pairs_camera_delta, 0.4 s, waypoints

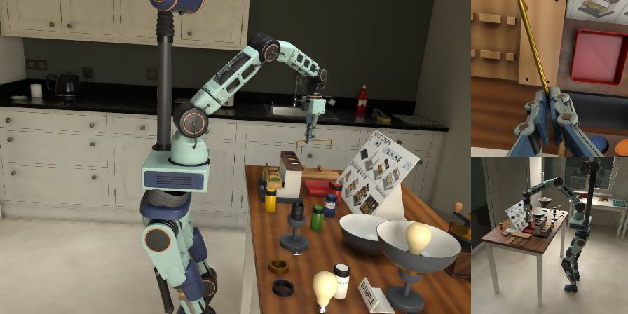R 321 -77 1793, -5 95 30, 37 30 -88, 4. Base. Camera 624, 6 -96 -29

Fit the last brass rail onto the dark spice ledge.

position x=-46 y=-7 z=-80 rotation rx=+1.2 ry=-27.8 rz=-8.3 grip=-4 | base forward=+0 left=+0 turn_left=+0.0
